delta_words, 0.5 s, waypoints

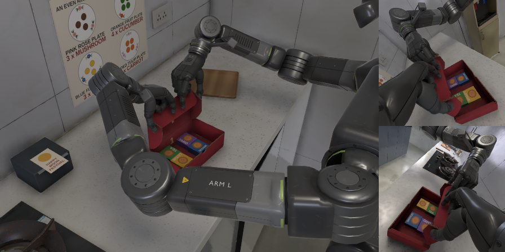R 5 614 905, 1 97 -24, -61 -19 -77, 45, tips 14 3 124, 15 82 125, 6 44 73, -10 40 65, -21 39 59. L -71 614 815, 22 97 5, -61 18 -78, 45, tips 16 -6 124, 14 -88 125, 6 -44 74, -9 -40 66, -22 -39 59. Base. Camera 777, 0 62 79, 100 0 0

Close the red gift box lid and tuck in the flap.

R right 33 down 25 near 27 tipaway 2 ccw 6 tipleft 4 close 12t501506501i500505500m500500501r500500501l500500500 L right 29 down 17 near 24 tipaway 1 cw 5 tipright 1 close 16t500492500i500500500m500500500r500500500l500500499 B500500500
